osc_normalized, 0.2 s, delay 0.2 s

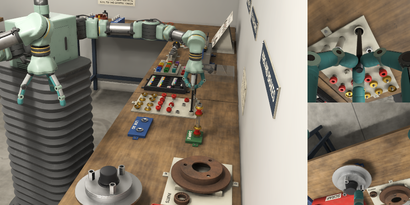R 383 -369 284, 1 0 -100, 55 84 0, 142, tips 0 -82 147, 71 41 147, -71 41 147. L 643 325 137, 0 0 -100, 32 -95 1, 5, tips 0 11 132, 9 -5 131, -8 -5 131. Base. Camera 1246 -1190 776, -43 81 -40, 87 49 3

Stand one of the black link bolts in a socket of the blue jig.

[0.002, 0.002, 0.000, 0.000, 0.000, 0.000, -1.00, 0.000, 0.000, 0.000, 0.000, 0.000, 0.000, 0.000, 0.000, 0.000, -0.001, -0.001, 0.091, 0.000, 0.000, 0.000, 1.00, 0.000, 0.000, 0.000, 0.000, 0.000, 0.000, 0.000, 0.000, 0.000, 0.000, 0.000, 0.000]
